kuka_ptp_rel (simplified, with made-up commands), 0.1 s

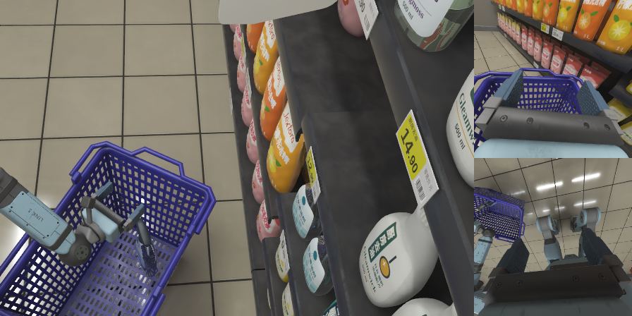R joints 109 9 -86 103 -70 92 -85, 427 72 937, 0 0 -100, 0 -100 0, 94. L joints -14 79 -42 101 -38 -81 140, 378 719 532, 65 76 -6, 76 -65 0, 94. Torso joints 33. Camera 500 103 1725, 13 52 -85, 99 -10 9

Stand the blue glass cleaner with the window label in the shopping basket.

END
